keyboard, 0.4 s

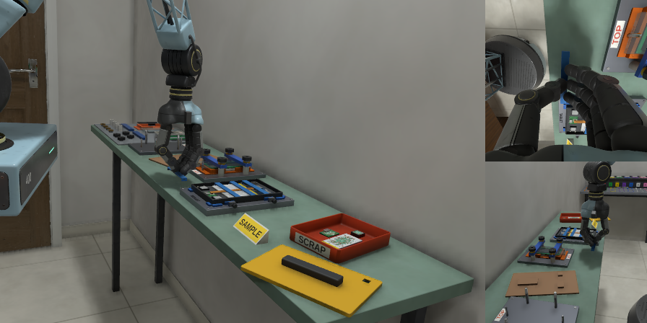R -151 298 1144, 1 100 -1, 88 0 47, 0, tips 0 -9 175, 30 6 178, 0 8 178, -30 6 178. Camera 360, 2 23 97, 100 -8 0

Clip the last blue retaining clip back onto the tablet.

> d54 r10 s61 k1 q1
